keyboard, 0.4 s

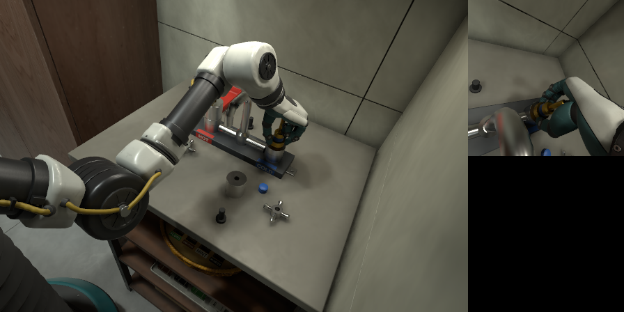R 150 420 495, 0 100 -1, 95 0 32, 25, tips 15 27 124, 25 67 126, 6 67 125, -10 40 61, -21 39 55. Base. Camera 500, 8 70 71, 99 -11 0

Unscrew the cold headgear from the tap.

> q40 x15 thumb 0 -1 0 ring 0 1 -2 little -1 1 -2
